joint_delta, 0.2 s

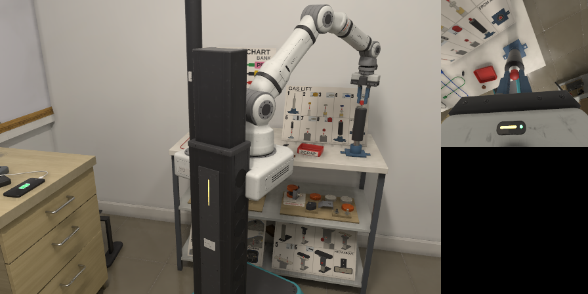R joints 19 40 75 0 65 -18, 660 -207 254, 0 1 -100, -2 -100 -1, 19. Torso joints 488. Base. Camera -992 -608 606, 76 55 -34, 58 -81 0

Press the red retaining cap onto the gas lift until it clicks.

R500501505500494500482 B500500500
